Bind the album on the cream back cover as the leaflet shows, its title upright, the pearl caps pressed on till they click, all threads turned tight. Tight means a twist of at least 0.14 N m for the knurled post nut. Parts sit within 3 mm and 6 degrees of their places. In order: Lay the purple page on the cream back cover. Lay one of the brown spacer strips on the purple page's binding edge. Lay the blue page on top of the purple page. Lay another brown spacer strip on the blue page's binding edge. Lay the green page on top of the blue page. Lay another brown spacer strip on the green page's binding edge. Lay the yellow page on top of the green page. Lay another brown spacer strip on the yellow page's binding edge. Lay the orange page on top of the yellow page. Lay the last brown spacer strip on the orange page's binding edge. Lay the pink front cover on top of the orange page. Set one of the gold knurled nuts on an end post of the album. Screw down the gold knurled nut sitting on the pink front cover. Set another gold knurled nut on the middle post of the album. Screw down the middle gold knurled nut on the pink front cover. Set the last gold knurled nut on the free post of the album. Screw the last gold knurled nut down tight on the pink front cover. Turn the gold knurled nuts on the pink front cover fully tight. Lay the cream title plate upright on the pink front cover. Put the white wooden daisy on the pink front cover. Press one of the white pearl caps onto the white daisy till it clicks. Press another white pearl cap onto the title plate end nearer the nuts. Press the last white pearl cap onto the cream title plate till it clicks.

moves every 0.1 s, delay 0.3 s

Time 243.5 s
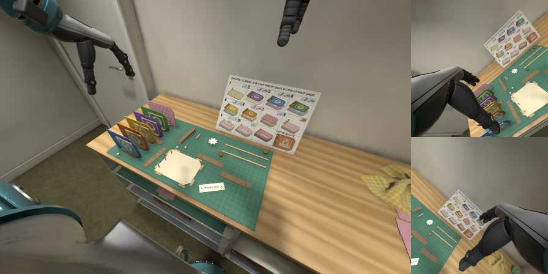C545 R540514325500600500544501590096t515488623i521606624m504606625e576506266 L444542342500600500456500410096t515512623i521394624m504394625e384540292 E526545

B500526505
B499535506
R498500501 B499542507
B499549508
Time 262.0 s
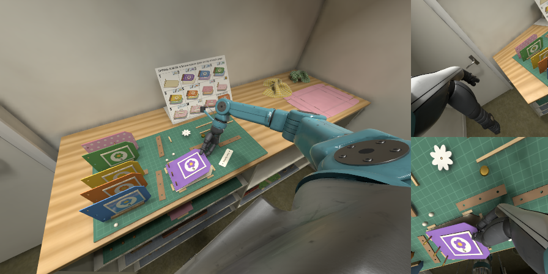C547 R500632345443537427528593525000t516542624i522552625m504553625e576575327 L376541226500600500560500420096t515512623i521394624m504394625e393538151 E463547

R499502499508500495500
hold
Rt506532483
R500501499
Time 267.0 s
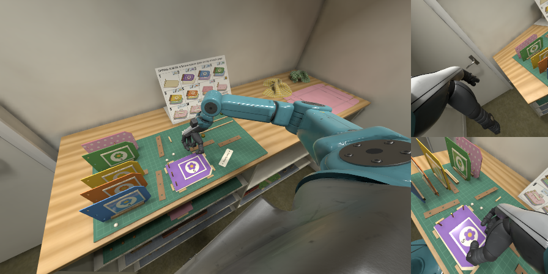C547 R491621336507586450428539557024t517519607i516574608m506543574e577570330 L376541226500600500560500420096t515512623i521394624m504394625e393538151 E463547

R478500478509477508500t500501500
R478500478510477508500t500500499i500498500
R479501478510476508500t500504499i500496498m500500499
R479501477510476508500t500501500i500499499m501500500
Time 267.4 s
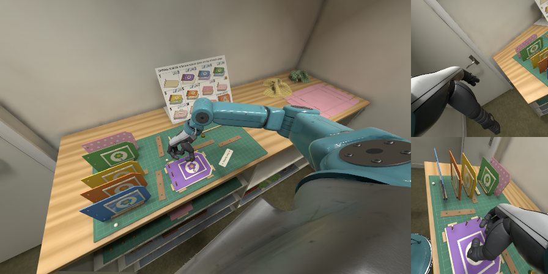C547 R481621327511593466408522532018t517523606i518568608m506543574e571574330 L376541226500600500560500420096t515512623i521394624m504394625e393538151 E463547

R479502477510477508500t500503500i500498499m500500499
R479503478509477508500t500501501i499502501m500500501
R481509480508479507500
R484518484507484505500
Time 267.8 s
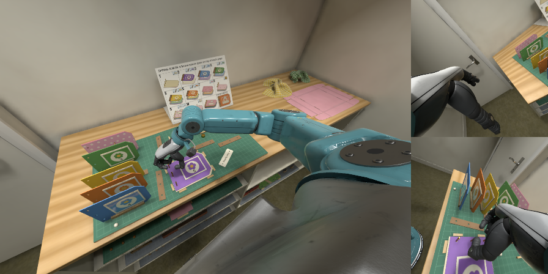C547 R473622319509598482401510504014t517525606i518565607m506543573e564577330 L376541226500600500560500420096t515512623i521394624m504394625e393538151 E463547

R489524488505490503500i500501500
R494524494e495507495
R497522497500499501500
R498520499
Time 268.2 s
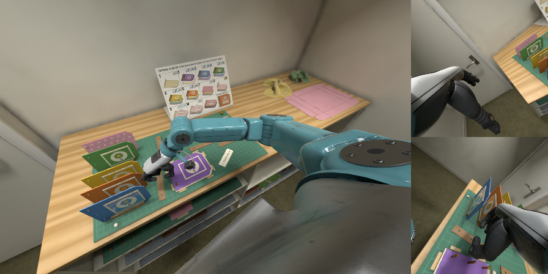C547 R464626310501600498404501471013t517527607i517567608m506543574e556581329 L376541226500600500560500420096t515512623i521394624m504394625e393538151 E463547

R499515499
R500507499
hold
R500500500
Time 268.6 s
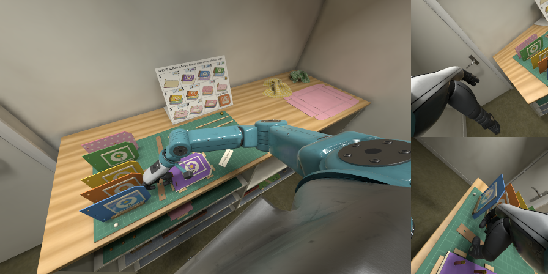C547 R461636308500600500406500467014t517527607i517568608m506543574e554584326 L375541226500600500560500420096t515512623i521394624m504394625e393539151 E463547

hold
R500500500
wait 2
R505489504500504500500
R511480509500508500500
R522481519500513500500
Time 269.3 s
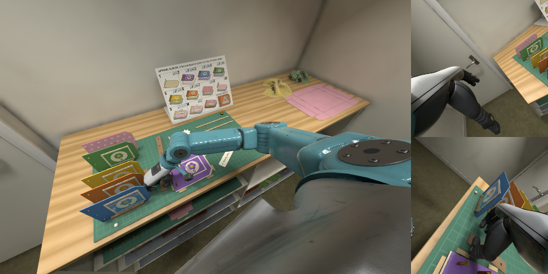C547 R461638308500600500406500467014t517527607i517568608m506543574e555585326 L375541226500600500560500420096t515512623i521394624m504394625e393539151 E463547

R532488528500517500500
R538495533500520500500
R539499533500520500500
R539500533500520499500
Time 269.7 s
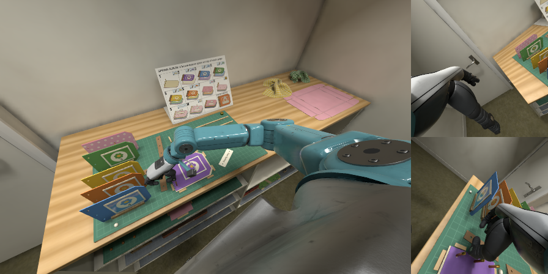C547 R466632312500600500403500478014t517527607i517568608m506543574e561582327 L375541226500600500560500420096t515512623i521394624m504394625e393539151 E463547

R539500533500520499500
R539500533500520500500
R539501533500519500500
R539501533500519500500
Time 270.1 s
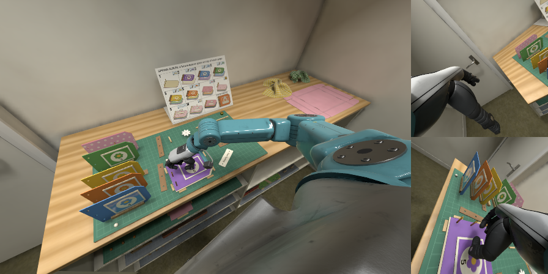C547 R483630326500600500400500507014t517527607i517568608m506543574e579577326 L375541226500600500560500420096t515512623i521394624m504394625e393539151 E463547

R539500533500520500500
R539500533500520500500
R539500533500520500500
R539501533500520499500
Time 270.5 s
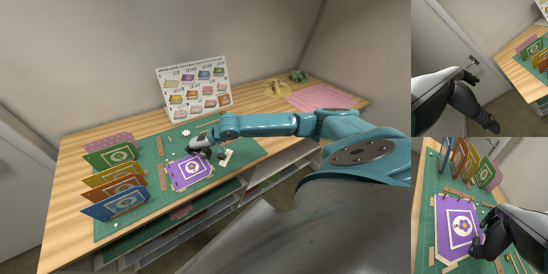C547 R497630339500600500405500532014t517527607i517568608m506543574e593569322 L375541226500600500560500420096t515512623i521394624m504394625e393539151 E463547

R539501533500519499500
R539500533500519500500
R539501533500520500500
R536506531500519500500
